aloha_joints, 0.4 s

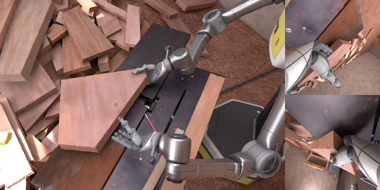R joints 55 2 -76 74 -12 -50 -93, 693 253 868, 87 44 22, 13 23 -96, 46, tips 21 59 125, 26 121 132, 7 120 134, -11 118 130. L joints 4 43 32 85 -104 60 -50, 630 591 938, 95 -27 17, -19 -5 98, 104, tips 9 10 133, 25 -112 135, 7 -113 135, -12 -113 131. Torso joints 664. Camera 416 952 1678, 19 -58 -79, -95 -32 0
[0.069, 0.746, 0.550, 1.476, -1.822, 1.049, -0.870, 1.00, 0.009, 0.010, 0.133, 0.025, -0.112, 0.135, 0.007, -0.113, 0.135, -0.012, -0.113, 0.131, 0.953, 0.029, -1.318, 1.292, -0.213, -0.875, -1.626, 0.44, 0.021, 0.059, 0.125, 0.026, 0.121, 0.132, 0.007, 0.120, 0.134, -0.011, 0.118, 0.130, 0.664]

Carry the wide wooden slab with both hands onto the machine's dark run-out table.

[0.059, 0.703, 0.542, 1.398, -1.885, 1.014, -0.791, 1.00, 0.009, 0.010, 0.133, 0.025, -0.112, 0.135, 0.006, -0.113, 0.135, -0.012, -0.113, 0.131, 0.961, 0.037, -1.319, 1.309, -0.184, -0.875, -1.644, 0.30, 0.028, 0.086, 0.100, 0.025, 0.112, 0.135, 0.006, 0.113, 0.135, -0.012, 0.112, 0.132, 0.663]
